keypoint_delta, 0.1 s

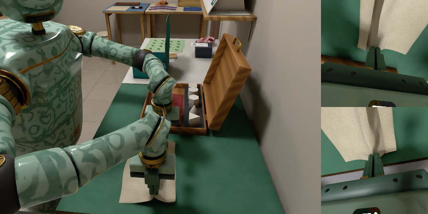R -24 530 376, 0 100 -2, 100 0 -9, 2. L 0 530 591, 0 100 -1, -100 0 9, 2. Base. Camera 1360, -1 56 83, 100 1 0

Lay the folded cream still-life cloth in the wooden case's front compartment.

R498455502504499499495499500 L496455502504499499495499500 B500500500
